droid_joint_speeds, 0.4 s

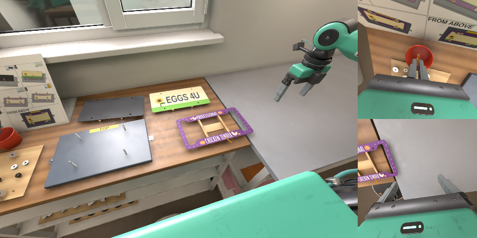R joints 18 100 -12 110 101 -93 18, 429 -550 175, 0 0 -100, 0 -100 0, 110. L joints 93 63 -95 77 83 -89 14, 639 560 82, 1 15 -99, 0 -99 -15, 6. Torso joints 514. Base. Head -16 48. Camera 130 -22 523, 64 -18 -75, -28 -96 0

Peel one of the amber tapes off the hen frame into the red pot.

[0.01, 0.00, -0.03, 0.00, -0.01, 0.02, 0.00, 0.00, -0.11, 0.00, -0.06, 0.01, -0.01, 0.16, 0.04, 1.00, 0.008, 0.000, 0.000, 0.000, 0.00, 0.00]
